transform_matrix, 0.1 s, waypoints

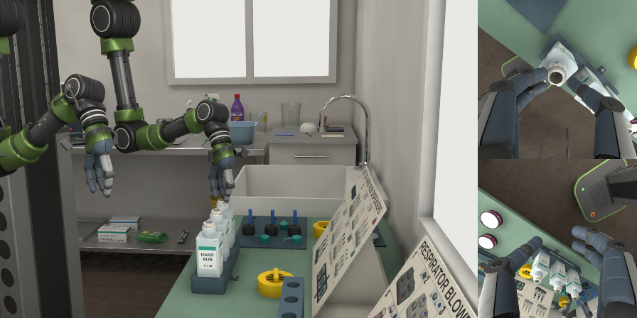R 391 -195 283, 0 0 -100, -91 42 0, 41, tips 0 -30 145, 12 29 147, -12 28 146. L 506 158 191, -5 3 -100, 83 -55 -5, 28, tips 0 23 146, 12 -22 147, -12 -22 147. Base. Camera 1266 -1051 592, -49 85 -20, 87 50 -2
right matrix: -0.421 -0.907 0.001 0.391 -0.907 0.421 0.002 -0.195 -0.002 0.000 -1.000 0.283; gripper: 0.041; thumb: 0.000 -0.030 0.145; index: 0.012 0.029 0.147; middle: -0.012 0.028 0.146
left matrix: 0.550 0.834 -0.045 0.506 0.835 -0.549 0.027 0.158 -0.002 -0.053 -0.999 0.191; gripper: 0.028; thumb: 0.000 0.023 0.146; index: 0.012 -0.022 0.147; middle: -0.012 -0.022 0.147
base: 0.000 0.000 0.000

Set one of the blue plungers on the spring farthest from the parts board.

right matrix: -0.421 -0.907 0.001 0.391 -0.907 0.421 0.001 -0.194 -0.001 0.000 -1.000 0.283; index: 0.012 0.028 0.147; middle: -0.012 0.029 0.146
left matrix: 0.550 0.834 -0.049 0.506 0.835 -0.549 0.030 0.159 -0.002 -0.058 -0.998 0.197; middle: -0.012 -0.023 0.147
